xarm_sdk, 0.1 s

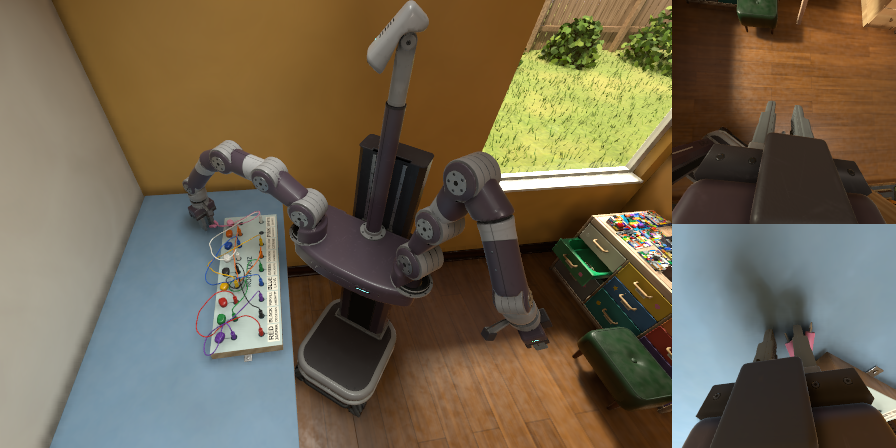R 94 -685 14, -1 1 -100, -99 13 1, 26. L 111 529 282, -30 55 -78, 87 50 1, 25. Base. Camera 712 248 1043, -63 -32 -70, -50 87 5
right.set_servo_cartesian([94.5, -684.7, 13.9, 179.6, 0.4, -97.7])
right.set_gripper_position(238)
left.set_servo_cartesian([111.2, 528.8, 282.0, 178.9, -38.6, 120.6])
left.set_gripper_position(225)
base.move(0.0, 0.0, 0.0)

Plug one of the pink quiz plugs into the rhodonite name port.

right.set_servo_cartesian([94.1, -684.5, 14.0, 179.9, 0.0, -97.7])
right.set_gripper_position(3)
left.set_servo_cartesian([111.2, 529.0, 281.9, 178.9, -38.5, 120.6])
